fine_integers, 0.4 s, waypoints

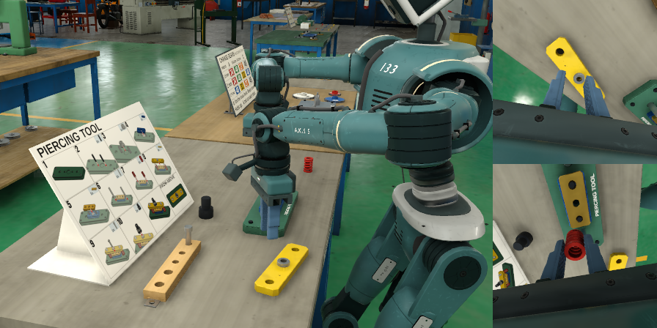R 371 -9 148, -1 -1 -100, -97 26 1, 27. L 380 263 113, -1 0 -100, 26 -97 -1, 28. Base. Camera 457 1170 574, -3 -94 -34, -100 2 3
37080,-880,14759,19053,-24853,11,2737,38020,26287,11338,-31085,-4108,141,2822,0,0,0

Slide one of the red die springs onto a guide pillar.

36718,2514,14360,19086,-24882,-28,0,38005,26250,11333,-31110,-4109,139,2822,-12,16,-1
